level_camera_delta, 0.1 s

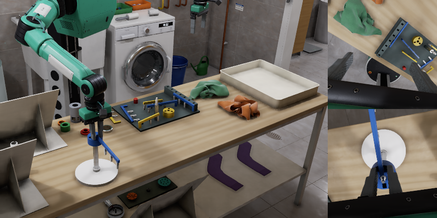R -218 822 1281, 1 100 1, -80 2 -60, 19. L 197 601 1961, 0 100 0, -50 0 -87, 110. Base. Camera 1017, 2 48 88, 100 -4 0

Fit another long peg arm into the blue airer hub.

R501497500500500500500 L500500500 B500500500
